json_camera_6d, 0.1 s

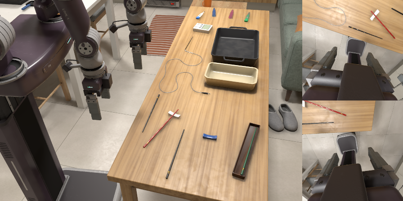R -158 15 962, 6 77 63, -15 63 -76, 94. L -39 -160 1156, 6 77 63, -15 63 -76, 94. Base. Camera 808, -6 -77 -63
{"right": {"position": [-0.158, 0.015, 0.962], "rotation": [0.986, 0.052, -0.156, -0.153, 0.633, -0.759], "gripper": 0.094}, "left": {"position": [-0.039, -0.160, 1.156], "rotation": [0.986, 0.052, -0.156, -0.154, 0.632, -0.760], "gripper": 0.094}, "base": [0.000, 0.000, 0.000]}

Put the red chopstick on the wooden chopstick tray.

{"right": {"position": [-0.158, 0.015, 0.962], "rotation": [0.986, 0.053, -0.155, -0.154, 0.632, -0.759], "gripper": 0.094}, "left": {"position": [-0.039, -0.160, 1.156], "rotation": [0.986, 0.053, -0.156, -0.154, 0.631, -0.760], "gripper": 0.094}, "base": [0.044, 0.031, 0.001]}
